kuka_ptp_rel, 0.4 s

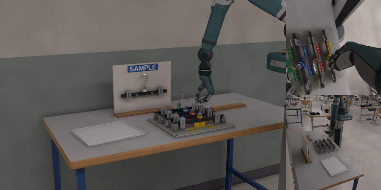R joints 45 45 118 16 -171, 352 -322 157, 35 -49 -80, -47 65 -60, 2, tips 15 38 125, 21 56 126, 4 52 126. Torso joints 817. Base. Camera 1334 1128 593, -41 -88 -23, -91 42 -1

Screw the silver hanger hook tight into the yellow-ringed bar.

PTP_REL {A1 -1.49, A2 0.60, A3 -1.28, A4 0.67, A5 24.36}
GRIP(0.0)
SET_thumb({thumb_x 2.0, thumb_y 14.4, thumb_z -6.4})
SET_index({index_x -0.8, index_y -10.2, index_z -4.3})
SET_middle({middle_x 0.0, middle_y -3.3, middle_z -2.7})
